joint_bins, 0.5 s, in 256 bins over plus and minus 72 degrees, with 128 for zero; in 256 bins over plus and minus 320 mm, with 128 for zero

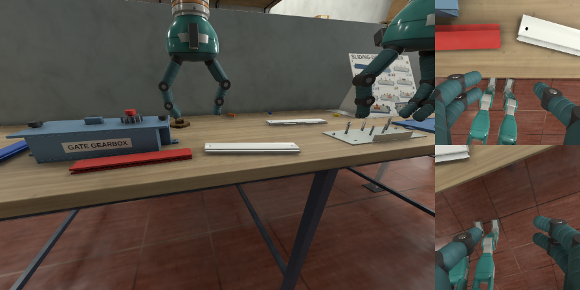R joints 81 75 -56 103 -85 97 -39, 463 -291 1002, 0 0 -100, -6 -100 0, 63, tips 0 -41 145, 12 40 147, -12 39 147. L joints 97 35 -65 78 -91 97 -16, 520 42 993, 0 -1 -100, 19 -98 1, 64, tips 0 41 146, 12 -40 146, -12 -40 147. Torso joints 469. Base. Head 0 24. Camera 200 0 1054, 91 0 -41, 0 -100 0

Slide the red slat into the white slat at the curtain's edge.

119 132 130 133 125 122 31 128 128 128 128 128 128 128 128 128 128 131 109 123 108 125 122 34 130 128 128 128 128 128 128 128 128 128 128 128 128 128 128 128
